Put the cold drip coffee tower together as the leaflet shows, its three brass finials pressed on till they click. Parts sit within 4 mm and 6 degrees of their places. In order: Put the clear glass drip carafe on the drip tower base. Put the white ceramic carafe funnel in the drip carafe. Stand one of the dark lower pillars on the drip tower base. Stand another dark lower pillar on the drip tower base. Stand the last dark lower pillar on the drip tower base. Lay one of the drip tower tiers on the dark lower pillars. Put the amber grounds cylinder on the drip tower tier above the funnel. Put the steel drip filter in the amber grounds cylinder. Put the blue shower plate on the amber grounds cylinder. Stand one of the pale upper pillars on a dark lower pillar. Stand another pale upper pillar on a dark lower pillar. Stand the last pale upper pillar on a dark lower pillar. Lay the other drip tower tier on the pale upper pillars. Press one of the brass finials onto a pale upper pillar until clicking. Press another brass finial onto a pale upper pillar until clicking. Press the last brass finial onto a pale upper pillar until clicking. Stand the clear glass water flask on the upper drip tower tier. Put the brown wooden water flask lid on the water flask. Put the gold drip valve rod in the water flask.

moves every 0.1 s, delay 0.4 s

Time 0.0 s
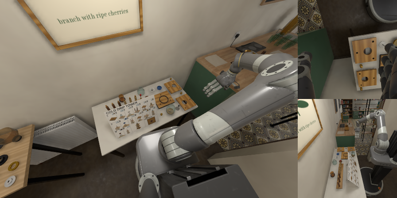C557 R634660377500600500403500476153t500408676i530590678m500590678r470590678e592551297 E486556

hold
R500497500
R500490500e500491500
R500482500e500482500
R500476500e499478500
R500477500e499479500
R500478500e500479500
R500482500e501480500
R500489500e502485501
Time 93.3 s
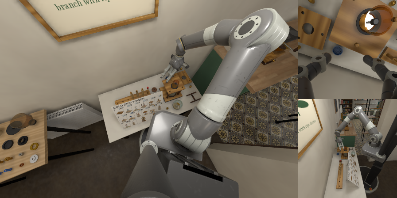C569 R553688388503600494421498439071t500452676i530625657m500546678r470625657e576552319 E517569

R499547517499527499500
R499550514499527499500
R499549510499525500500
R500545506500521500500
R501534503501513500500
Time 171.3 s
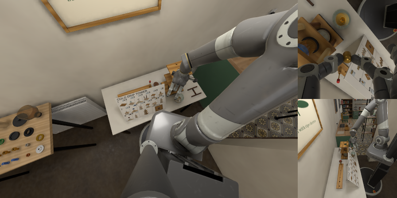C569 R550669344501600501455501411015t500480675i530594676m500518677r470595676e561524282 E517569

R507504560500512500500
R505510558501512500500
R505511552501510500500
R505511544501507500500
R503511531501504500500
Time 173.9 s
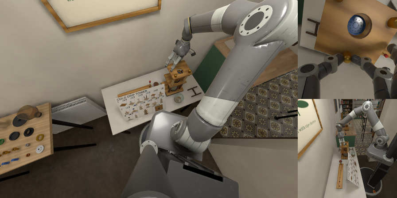C569 R555662395500600500423500437015t500480675i530594676m500518677r470595676e569542311 E517569

R500505500
R501507500
R501509500
R500509500
R500508499
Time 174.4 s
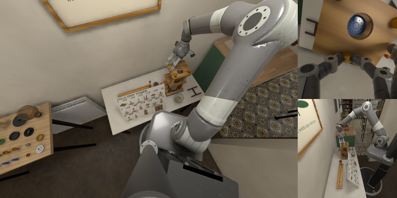C569 R555665395500600500423500437014t500480674i530594676m500518677r470595676e569543313 E517569

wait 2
R500504500t500521491m500466483
R500501500t500510497m500483494
R500501500t500499500m500499500
Rt500498500m500501500
Rt500498500m500502500
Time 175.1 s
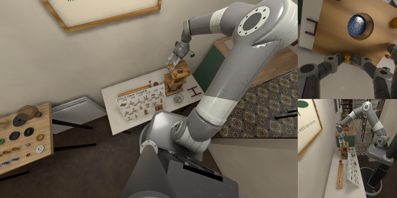C569 R555665396500600501423500437014t500480674i530594676m500518677r470595676e569543313 E517569

R501500500t500497500m500503500
R500494500t500494500i500511495m500507500r500511494
R500487500t500493500i500520489m500507500r500517491
R500483500t500496500r500517490
R500484500t500498501i500515490r500515490
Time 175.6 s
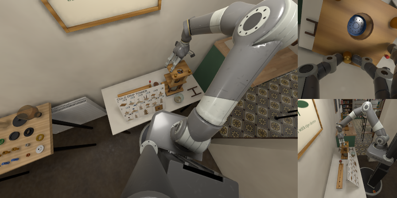C569 R555665395500600500423500437020t500477675i530594676m500520678r470595676e569543313 E517569

R500490500i500511492r500513491
Ri500509493r500510493
Ri500506495r500506495
Ri500504497
Rr500502498
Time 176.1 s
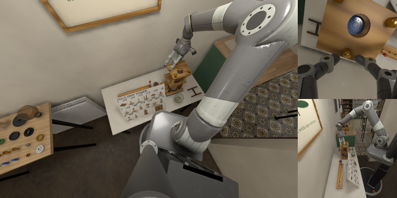C569 R555659395500600500423500437033t500471675i530614665m500527678r470614665e569541310 E517569

hold
hold
R501500499
hold
hold
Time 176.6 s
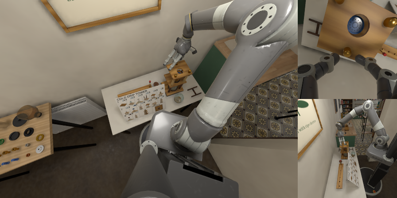C569 R555658395500600500423500437034t500471676i530625657m500528678r470622659e568540310 E517569

hold
R502499493t500491500m500509500
R505499483t500483500m500517500
R510497470t500483500m500516500
R513496459
R515496450
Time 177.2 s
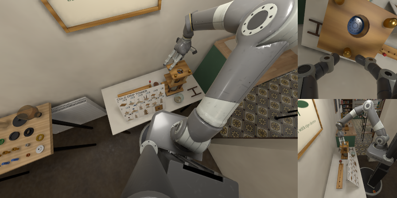C569 R555658395500600500423500437034t500471676i530625657m500528678r470622659e569540309 E517569

R517497444
R518502443
R517512446
R514527454499500500500
R512540462
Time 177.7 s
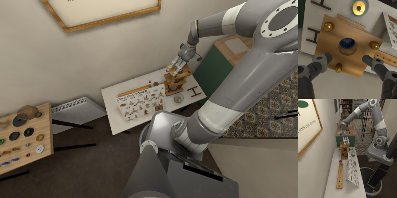C569 R561656377500600501423500437068t500453676i530625657m500545678r470622659e568531295 E517569

R510549471
R507554479
R504557486
R502557491
R501553495
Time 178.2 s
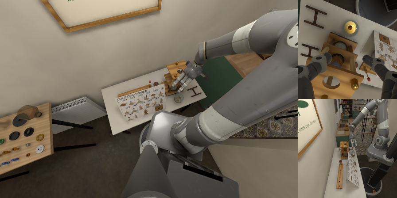C569 R569667350500600501423500437070t500453676i530625657m500545678r470622659e567525282 E517569

R501546497
R501534499
R500522500
R500510500
hold
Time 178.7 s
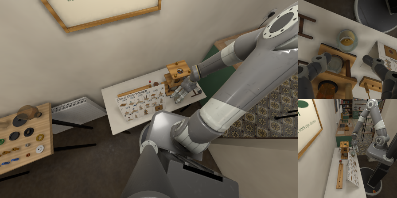C569 R571698342499600500423499437070t500452676i530625657m500545678r470622659e576538302 E517569

hold
hold
hold
R501506501
R501512502
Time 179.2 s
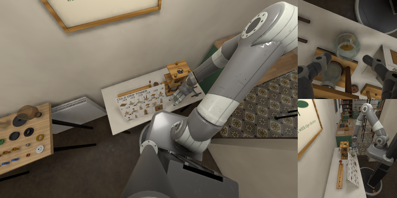C569 R572709341500600500422500437070t500452676i530625657m500545678r470622659e575545312 E517569

R500514501
R500514500
R500513500
R500510500
R500506500
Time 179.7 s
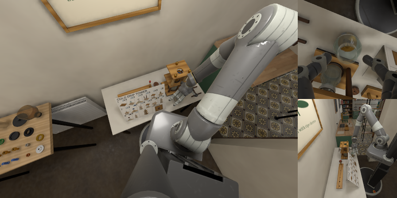C569 R572712342500600500423500437070t500452676i530625657m500545678r470622659e575547314 E517569

hold
hold
hold
Rt500508500m500492500r500502498
Rt500512500m500488500
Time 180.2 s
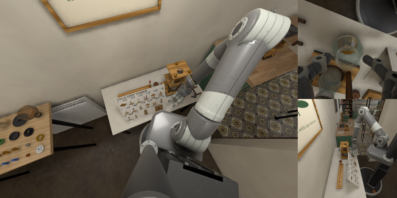C569 R572718342500600500422500437070t500452676i530625657m500545678r470622659e574552320 E517569

Rt500512500m500488500
Rm500494500
Rt500505498i500499501m500492498r500502498
Rt500512496i500495504m500479494r500499501
Rt500520494i500492507m500468489r500495504
Ri500492506r500492506
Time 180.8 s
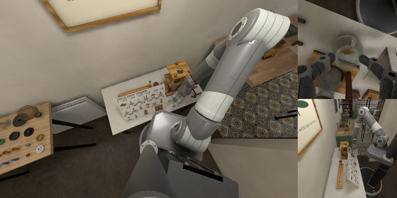C569 R572717342500600500423500437051t500462676i530625657m500536678r470622660e573552320 E517569

R500495500t500522494i500492506m500468489r500492506
R500487500500501500500i500492506r500492506
R500475500500504500500i500492505r500492505e501481481
R501462501500509500500i500492505r500495503e500472470
R500451501500512500500i500493504e500467459
R499444501500515500500i500493504r500495503
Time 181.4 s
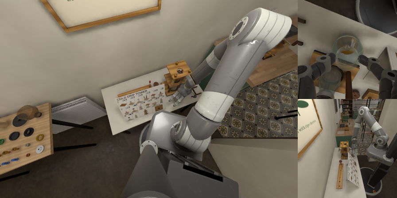C569 R572716342500600500422500437048t500463675i530614666m500534677r470613667e574551319 E517569

R499441502500517500500
R499440503499518501500i500495503
R499440505499519501500
R499441507500519500500
R497441508500519500500
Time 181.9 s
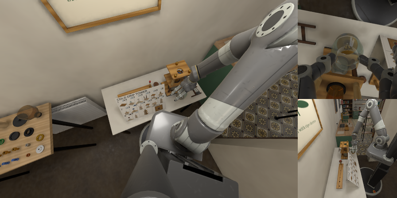C569 R571692343501600501411501455047t500464675i530602673m500534677r470604672e572536301 E517569

R496441511499520501500
R496443516499520501500
R495445522499519500500
R491454531499518500500
R487469543500517501500
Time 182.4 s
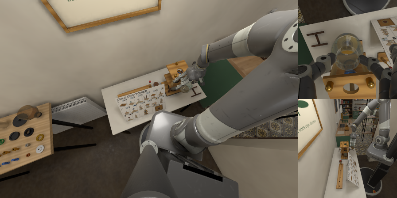C569 R570660346501600501401501489047t500464675i530598675m500534677r470602674e559522277 E517569

R487484550500516501500
R488494548499513500500
R489500538500509500500
R491504525501505500500
R496504513
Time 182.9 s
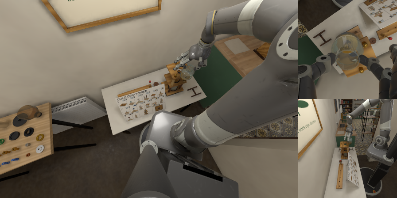C569 R565636363500600500403500524047t500464675i530598675m500534677r470602674e554520274 E517569

hold
R500499500501500500500
hold
hold
R500501500
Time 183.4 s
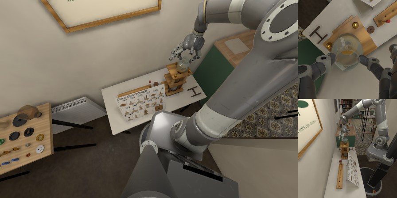C569 R561638378500600499407500536047t500464675i530598675m500534677r470602674e559526289 E517569

R500502500
R500503500500500501500
R500504500
R500504500
R500504500
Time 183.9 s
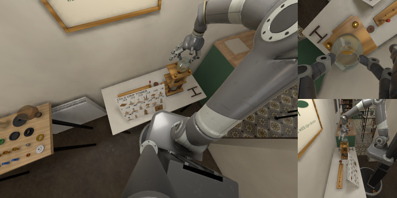C569 R561638378500600500407500536047t500464675i530598675m500534677r470602674e559526289 E517569

R500503500
R500503500
R500504500
R500504499
R500504499
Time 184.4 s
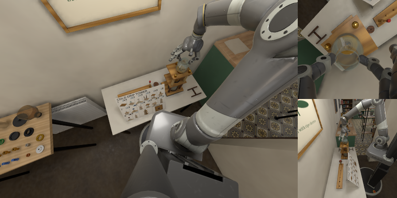C569 R561641378499600500407499536047t500464675i530598675m500534677r470602674e560527290 E517569

R500504500
R500504500
R500504500
R500504499
R500504499
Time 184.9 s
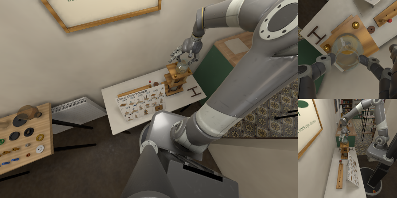C569 R561644378499600500407499536047t500464675i530598675m500534677r470602674e561527291 E517569

R500503500
hold
R500499500
hold
hold
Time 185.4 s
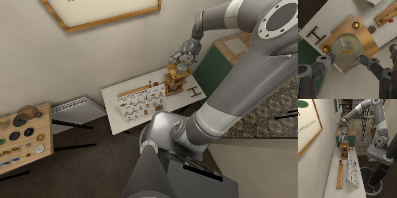C569 R561646378499600500407499536047t500464675i530598675m500534677r470602674e561528292 E517569

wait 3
Rt500511498m500483496
Rt500501500m500499500
Rt500498500m500501500
Rt500497500m500502500
Rt500497500m500503500
R500499500t500492500i500507496m500507500r500506496
R500494500t500491500i500514491m500509500r500513491
R500487500i500515490r500514491
R497477500i500515489r500515489
R491472501i500513490r500510492
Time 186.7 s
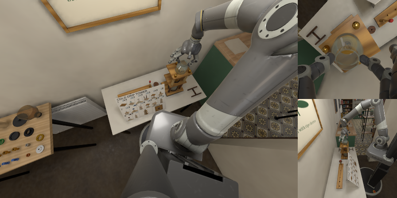C569 R561646378499600500407499536054t500460676i530598675m500537678r470602674e561528292 E517569

R472481506500502500500i500510492r500506495
R453496511r500505496
R443505514499502499500r500505496
R442509514499503499500
R445514512500503500500i500501499
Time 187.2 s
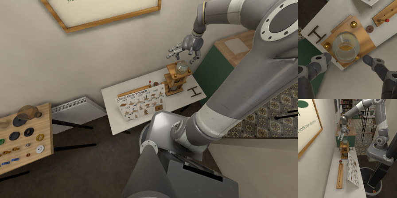C569 R559637379499600501407499536071t500452676i530618662m500546678r470620662e559526289 E517569

R450522511501502501500
R461536509501502501500r500502498
R474550506500503500500
R485557503501503500500
R492559502501503501500
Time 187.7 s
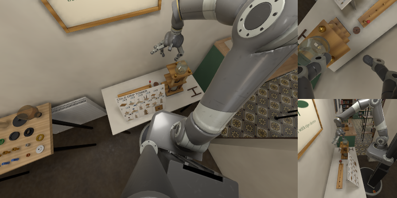C569 R531639385500600499409501541071t500452676i530624657m500546678r470623658e552529298 E517569

R497559500501503501500
R500560500501502500500
R501561500501502500500
R501560500501503501500
R502560499501503501500
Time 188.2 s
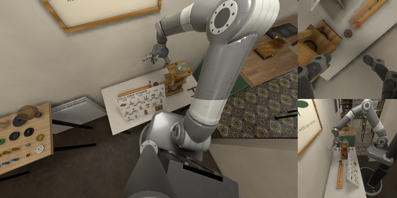C569 R516666388500600499411501546071t500452676i530625657m500546678r470623659e548540314 E517569

R501560499501502500500
R502560500502502500500
R502559500502502500500
R502554500501502500500
R502547500501502500500
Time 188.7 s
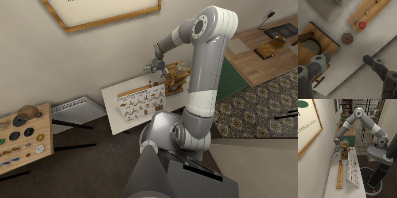C569 R516699388500600499414501550071t500452676i530625657m500546678r470623659e545556330 E517569

R502535500
R501522499
R502510500
hold
hold
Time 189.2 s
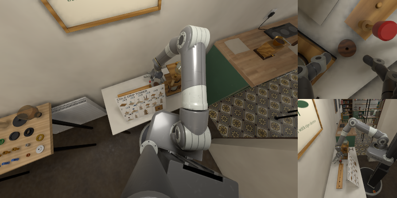C569 R516729388501600499416501554071t500452676i530625657m500546678r470623659e541576342 E517569

hold
hold
R500505500
R500510500
R500512500
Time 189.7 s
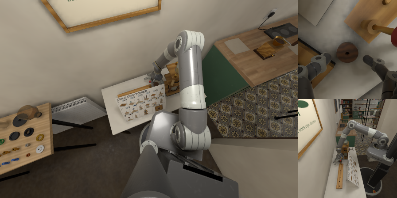C569 R516735388500600500416500554071t500452676i530625657m500546678r470623659e540581344 E517569

R500512501
R500511500
R500509500
R500505500
hold
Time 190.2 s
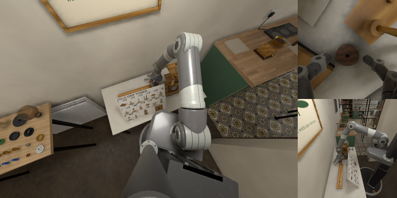C569 R516739388500600500416500554071t500452676i530625657m500546678r470623659e539584344 E517569

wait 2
R500500500
Rt500508500m500492500r500502498
Rt500512500m500488500
Rt500512500m500488500
Rt500502500m500498500
Rt500504499i500497503m500493498r500501499
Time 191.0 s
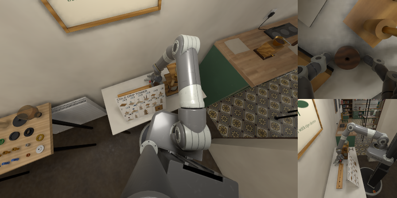C569 R516743389500600500416500554071t500452676i530625657m500546678r470623659e539587346 E517569

Rt500508498i500494505m500485496r500497502
Rt500511498i500493506m500482496r500493505
Ri500492506r500493506
R500495500t500513497i500492506m500482496r500495503
R500487500i500492506r500498501
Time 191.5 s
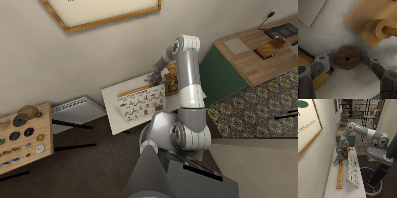C569 R516743389500600500416500554055t500460676i530624657m500538678r470622660e539587346 E517569

R500474500i500492505r500496502
R501460499i500492505r500493504
R501448500i500492505r500492504
R502441499t500512498i500492505r500493504
R502438499i500492504r500494503
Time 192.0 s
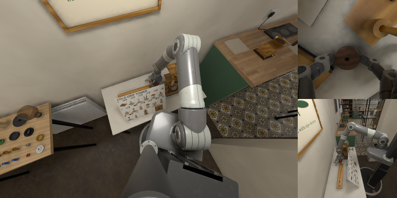C569 R516740389500600500416500554052t500461676i530612667m500536678r470610669e539585345 E517569

R502437500r500494503
R503437500i500496502
R504437499i500497501r500496501
R505437499
R506438498e511471470
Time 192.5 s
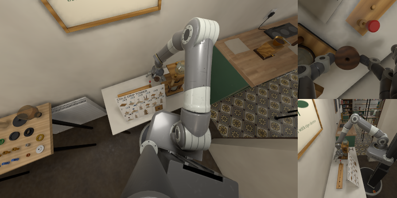C569 R517712388500600501416500554052t500461676i530600674m500536678r470600674e543563335 E517569

R507438498
R510438498
R512438498
R514439497
R520442496
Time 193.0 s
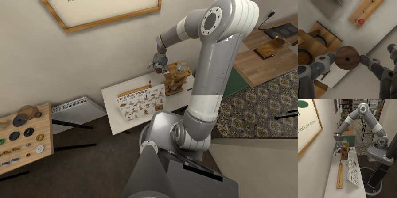C569 R519677388500600501416500554052t500461676i530595676m500536678r470594676e548543318 E517569

R529446494
R540460491
R552481488
R556498487
R554506488
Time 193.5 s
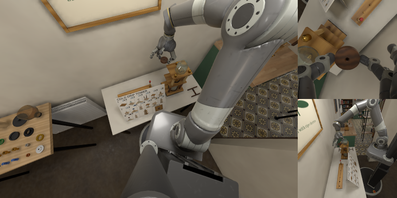C569 R527644386500600501416500554052t500461676i530595676m500536678r470594676e551530300 E517569

R543508490
R528509494
R515507497
hold
hold
